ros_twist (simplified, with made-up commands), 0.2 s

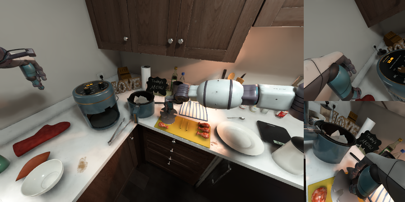R 745 -131 1017, -1 1 -100, 97 24 -1, 15, tips 21 36 153, 34 69 154, 9 74 154. L 599 549 1330, 21 13 -97, -82 -51 -25, 49, tips 22 -23 153, 30 -93 154, 6 -93 154. Base. Head 0 36. Camera 139 0 1547, 81 0 -59, 0 -100 0

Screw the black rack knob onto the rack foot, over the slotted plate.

right_twist: {linear: {x: 0.004, y: -0.003, z: -0.001}, angular: {x: -0.01, y: -0.01, z: -1.65}}
right_gripper: {position: 0.000}
right_thumb: {thumb_x: 0.000, thumb_y: 0.000, thumb_z: 0.000}
right_index: {index_x: 0.000, index_y: 0.000, index_z: 0.000}
right_middle: {middle_x: 0.000, middle_y: 0.000, middle_z: 0.000}
left_twist: {linear: {x: 0.000, y: 0.000, z: 0.000}, angular: {x: 0.00, y: 0.00, z: 0.00}}
left_gripper: {position: 0.049}
left_thumb: {thumb_x: 0.000, thumb_y: 0.000, thumb_z: 0.000}
left_index: {index_x: 0.000, index_y: 0.000, index_z: 0.000}
left_middle: {middle_x: 0.000, middle_y: 0.000, middle_z: 0.000}
cmd_vel: {linear: {x: 0.000, y: 0.000}, angular: {z: 0.00}}
head: {pan: 0.00, tilt: 0.00}
